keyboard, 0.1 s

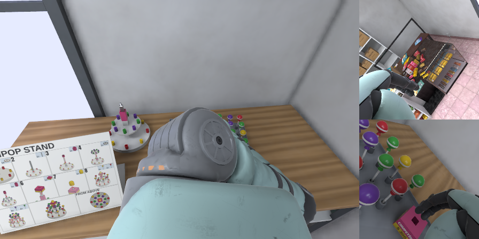R 218 627 460, -2 100 4, 97 1 24, 64, tips 12 1 105, 20 77 105, 6 78 105. L -448 112 -336, 0 100 0, 100 0 -9, 81, tips 13 10 103, 18 -89 104, 3 -90 105. Base. Head -85 44. Camera 718, 0 69 72, 100 0 0

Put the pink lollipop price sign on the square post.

R> d18 f7 k1 e3
